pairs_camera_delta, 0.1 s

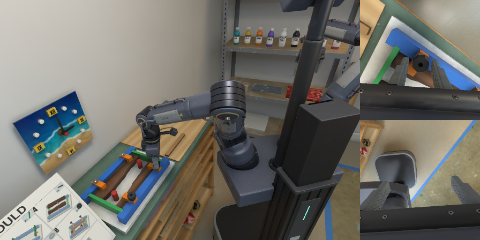R 660 -250 1096, 7 83 56, 98 -17 12, 110. L -98 175 882, 7 82 56, 5 56 -83, 40. Base. Camera 1591, -7 -83 -56

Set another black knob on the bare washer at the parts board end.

R: position x=+0 y=+0 z=+0 | L: position x=+12 y=-32 z=+6 rotation rx=-0.4 ry=-4.5 rz=-3.1 | base forward=+0 left=+0 turn_left=+0.0
